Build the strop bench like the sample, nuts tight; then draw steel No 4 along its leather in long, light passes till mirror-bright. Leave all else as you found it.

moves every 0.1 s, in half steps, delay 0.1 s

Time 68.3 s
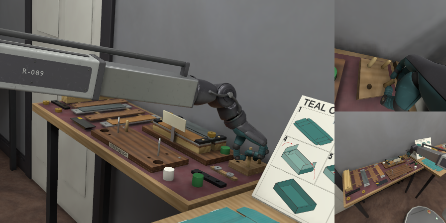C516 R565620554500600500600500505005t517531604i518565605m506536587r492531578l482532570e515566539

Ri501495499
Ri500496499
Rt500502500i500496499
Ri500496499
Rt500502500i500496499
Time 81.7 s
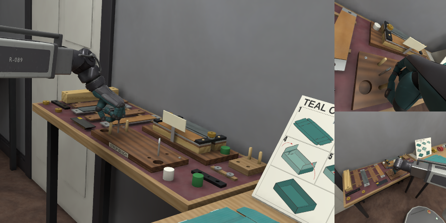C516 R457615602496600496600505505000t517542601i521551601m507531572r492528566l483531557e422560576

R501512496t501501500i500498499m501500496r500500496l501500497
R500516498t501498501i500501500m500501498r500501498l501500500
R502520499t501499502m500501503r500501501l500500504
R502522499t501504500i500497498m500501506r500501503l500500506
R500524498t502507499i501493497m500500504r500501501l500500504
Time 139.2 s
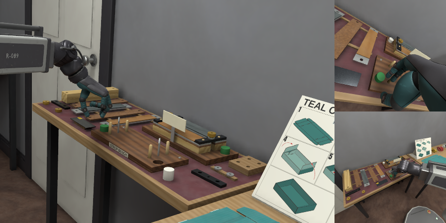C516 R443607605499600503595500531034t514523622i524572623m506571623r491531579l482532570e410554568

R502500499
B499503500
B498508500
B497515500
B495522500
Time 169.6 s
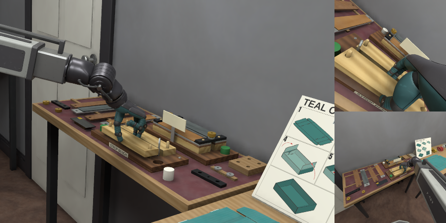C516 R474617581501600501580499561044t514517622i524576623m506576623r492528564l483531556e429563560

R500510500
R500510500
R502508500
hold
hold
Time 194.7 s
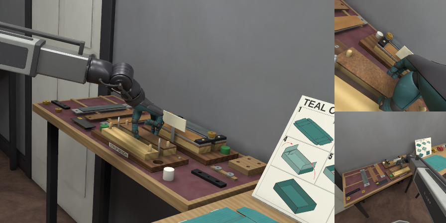C516 R487614591502600501579497561053t515513622i524581623m506581623r492529572l483531563e442561568

R488450530500516500500r500501503l500501502
R478456552500530500500r500501503l500501502
R468474576500546500500r500501503
R462492591500554500500r500501503l500501505
R461504597500556500500
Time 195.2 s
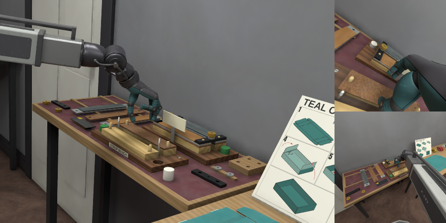C516 R481605604502600500593498538056t515512622i524583623m506583623r492531576l482532567e430553587

R461512597502558500500
R461514595502558499500
R461514595500558498500
R461512595500558500500
R464512594500558500500
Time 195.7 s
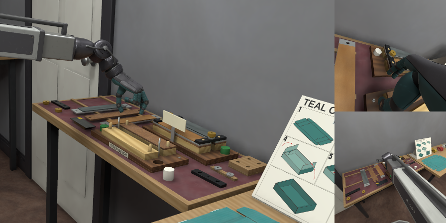C516 R470608630503600499599497486056t515512622i524583623m506583623r492531578l482532570e419556621

R464514594500558500500
R462514593500556500500
R463514590502554500500
R469512581501548502500
R474510568501540502500
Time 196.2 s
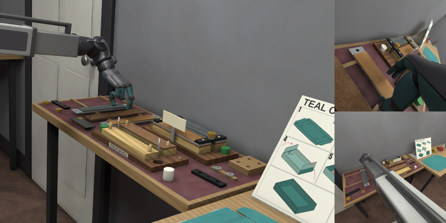C516 R459611655504600498579495438056t515512622i524583623m506583623r492531578l482532570e416560656

R480508553500532502500
R484508537500524502500
R492506523501516502500
R498502508
hold
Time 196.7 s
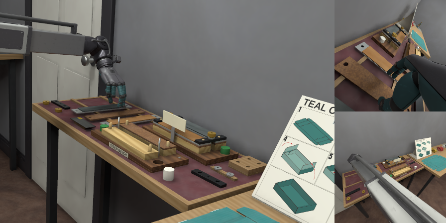C516 R455613666503600497562496422056t515512622i524583623m506583623r492531578l482532570e417561669

hold
hold
hold
R503500497
hold
hold
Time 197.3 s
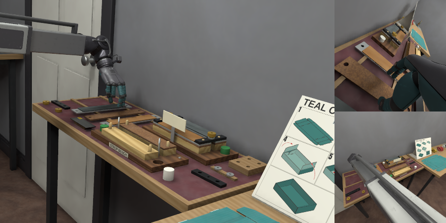C516 R455613666502600497562496422056t515512622i524583623m506583623r492531578l482532570e417561668

hold
R503514497
R503530495
R503542495
R503542495500502500500
R503536497
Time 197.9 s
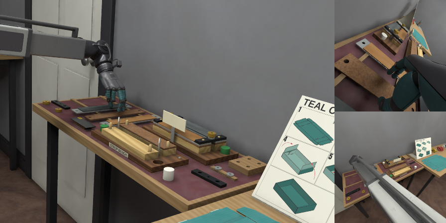C516 R455620665502600497562496422056t515512622i524583623m506583623r492531578l482532570e418568668

R502524499500500500500
R502512499
hold
hold
Rt500503500i500498500m500496500
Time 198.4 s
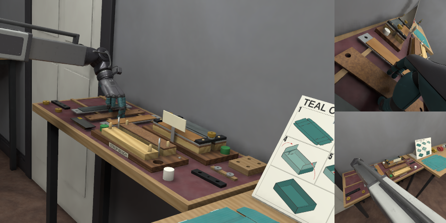C516 R456625665502600497562496422056t515512622i524583623m506583623r492531578l482532570e418571668

Rt500505500i500495500m500494500
Ri500491500
Ri500497500m500494500
Rt500498500m500498500
Rt500505499i499498500m500497499r500500499
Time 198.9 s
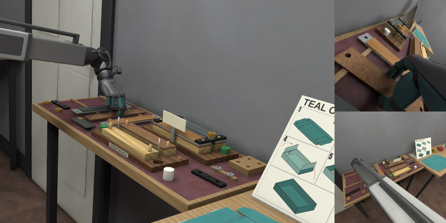C516 R456625665502600497562496422048t515514622i524578623m506577624r492531578l482532570e418571668

Rt501512498i499494499m500494498r500499496l501499497
Rt501516497i499492499m500493498
Rr500499496l502499496
Rt501516497i500491499m500491498r500499496l502500496
Rr500499496l502500496
Rr500499496l501499496
Rr500499496l500499496
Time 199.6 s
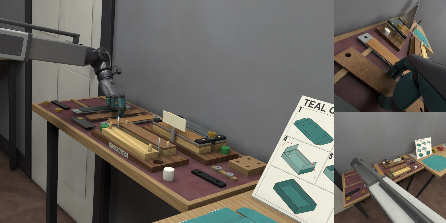C516 R456625665502600497562496422045t515516622i524576623m507576623r492529571l484530562e418571668

R500492498
R500478498r500499496l500500497
R502462490500496500500i499492499r500499496
R505446479500488500500
R510442461500480500500r500500496l500501499
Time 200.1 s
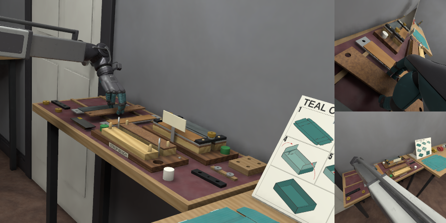C516 R456617663502600497565496424045t515516622i524576623m507576623r492528567l483530558e417564665

R514446444500472500500
R515454432500466500500
R514464427500462500500
R517472426500462498500
R517478426500462498500
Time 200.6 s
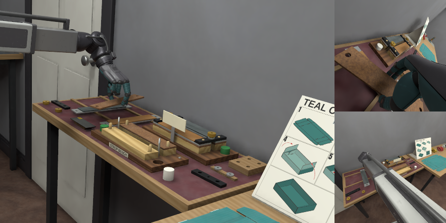C516 R460606646503600498585496448045t515516622i524576623m507576623r492528564l483531557e414554642

R517482426500462500500
R517484426500462500500
R516486428500462498500
R516488428500462498500
R517488426500462500500
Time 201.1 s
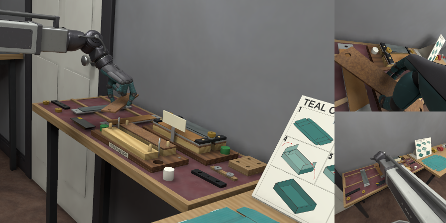C516 R464601626504600499598496482045t515516622i524576623m507576623r492528564l483531557e413551615

R517488426500462500500
R517488426500462500500
R517488426500462500500
R517490426500462500500
R517492426500462500500
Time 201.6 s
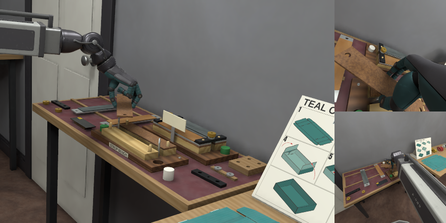C516 R468598607504600501598496517045t515516622i524576623m507576623r492528564l483531557e416548590

R518496428499462498500
R518500428498462500500
R516508428500462500500
R516516430500464500500
R513528439500468500500
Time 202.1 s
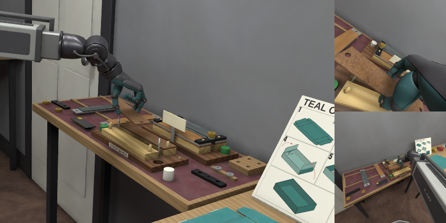C516 R472600586504600503585495552045t515516622i524576623m507576623r492528564l483531557e423549567

R512542452500474500500
R508546469498484501500
R504540484498492501500
R501528496
hold
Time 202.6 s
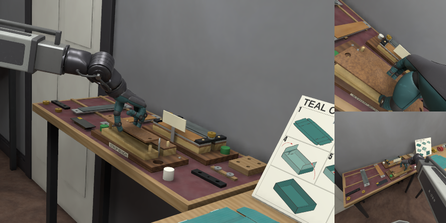C516 R473610580503600503579496561045t515516622i524576623m507576623r492528564l483531557e428557559

R502502500
hold
R502500500
hold
hold
R501500502
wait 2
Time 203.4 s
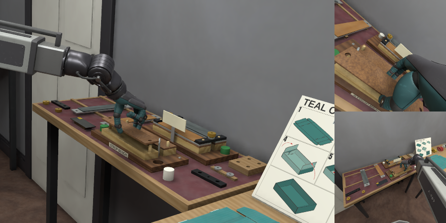C516 R474609581503600502579496561045t515516622i524576623m507576623r492528564l483531557e428557559

hold
R502504500
R503508503
R505510503498500501500
R506510501
R504508499
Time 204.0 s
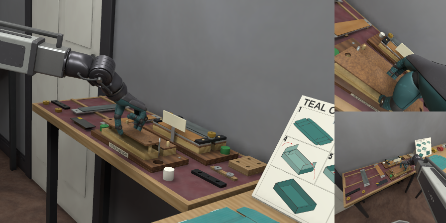C516 R474611581502600501579497561045t515516622i524576623m507576623r492528564l483531557e429558560

R502506499
R501506502
hold
R500504502
R498504500
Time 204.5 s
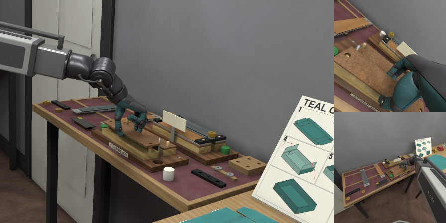C516 R474613581502600501579497561045t515516622i524576623m507576623r492528564l483531557e429559560

R499504498
R500504498
R502504499
R504506499
R504508501
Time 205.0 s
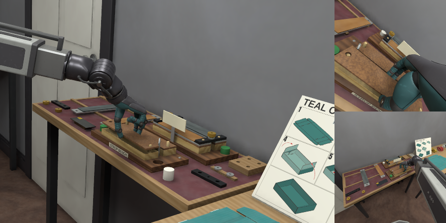C516 R474614581502600501579497561045t515516622i524576623m507576623r492528564l483531557e429560560

R501510502
R500512502
R500512500
R500510500
R502508500
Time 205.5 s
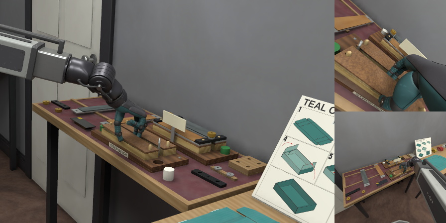C516 R474617581502600501579497561045t515516622i524576623m507576623r492528564l483531557e429563560

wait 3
Rt501508499i500496500m500496499
Rt501500500i501500500m500499500r500501500
Rt500499500i500501500m500501500r500500501
Rm500501500r500499500
Rt500499500i499501500m500501500r500500499
Rt500499500i500501500m500501500r500500499
Rt500497500i500502500m500502500
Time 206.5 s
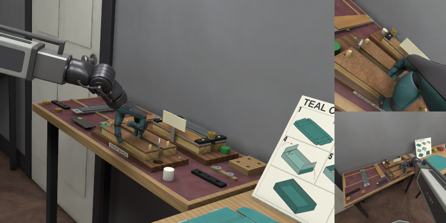C516 R474617581502600501579497561049t515513622i524577623m507578623r493528565l483531557e429563560

Ri500502500
Rt500499500i500502500m500503500r500500502l500500502
Rt500501500
R500500498t500502500i500501500
hold
R500488500500500502500m500502500
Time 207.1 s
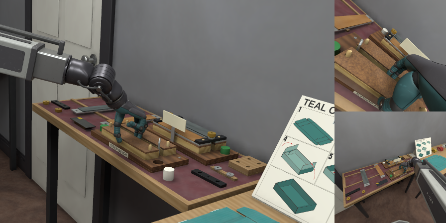C516 R474617581502600501579497561053t515512622i524580623m507580623r493528567l483531559e429563560

R500468500
R501450511500506500500t500499500i500502500m500503500r499500503l500500502
R501440529500518500500m500502500l500499506
R498446555500536500500i500502500r499503506l500500506
R498466582500552500500r500502506
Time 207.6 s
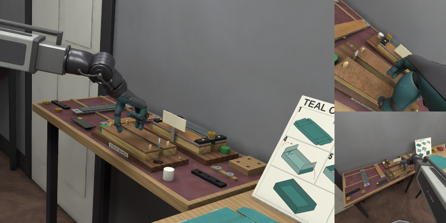C516 R474606585502600501585498553055t515512622i524582623m507583623r492528570l482530562e426553567

R499488601500562500500r500502505
R499502607500566498500l500501502
R497512607500568498500r500501503l500502506
R498518605500568498500
R500522603500568498500l500501504
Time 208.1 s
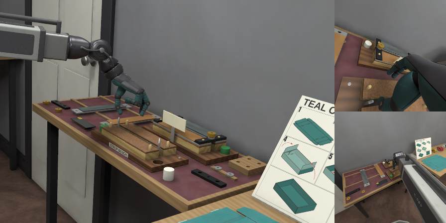C516 R473605612502600499600498498056t515512622i524582623m507583623r492531577l482532568e421553604

R500524603500568498500
R499522601500566498500
R499522599500564500500
R500520589502558500500
R500516574500550500500
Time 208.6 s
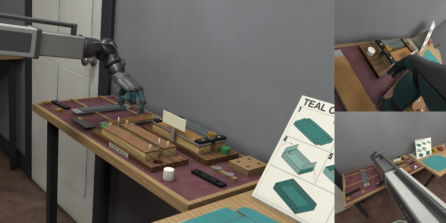C516 R472611639503600497581496441056t515512622i524582623m507583623r492532578l482532570e427559642

R500512556500538500500
R500510541502526500500
R500506525501516502500
hold
R502500499500502500500
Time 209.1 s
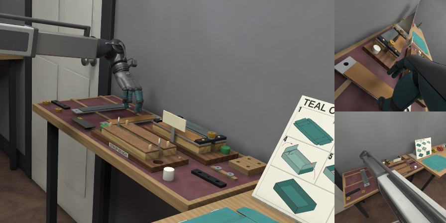C516 R471613652502600497561496421056t515512622i524582623m507583623r492532578l482532570e432561656

hold
hold
R503516495
R506532493
R506540493
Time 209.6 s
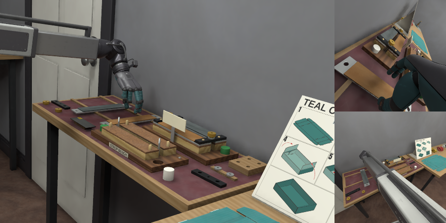C516 R472616651503600497561496421056t515512622i524582623m507583623r492532578l482532570e432564656

R505540495
R503536497
R502526499
R500512498
hold
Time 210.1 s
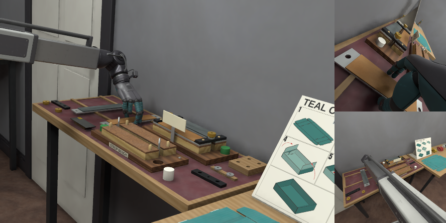C516 R473624650503600497561496421056t515512622i524582623m507583623r492532578l482532570e433571656

hold
Rt499504500i500495500m499496500
Rt499505500i500494500m499495500
Ri500494500m500495500
Rt500503500i500495500m500495500
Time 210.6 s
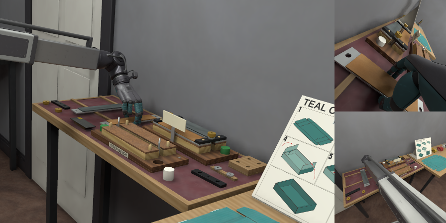C516 R472624650503600497561496421048t515515622i524577623m506578623r492532578l482532570e433571655

Rt500499500i499499500m500499500
Rt501507499i499496500m500496499r500499498l500500499
Rt501516497i499493499m500493498r500499496l501499496
Rt502522495i499490499m500490497
Ri499490499r500499496l502499496
Rt502522495i499488499m500489498r500499496l501499496
Rt501521495r500499496
Rr500499496l501499496
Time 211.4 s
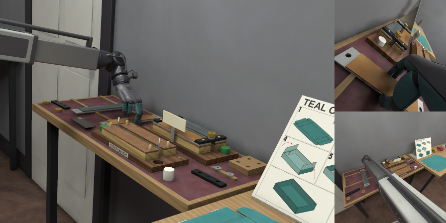C516 R472625650503600497561496421045t515516622i524576623m507576623r492530572l483531563e433571655

Rm499489497r500499496l501500496
hold
Rr500499496l500500497
Rr500499496l500500498
R501498496
Rr500500497l500501499
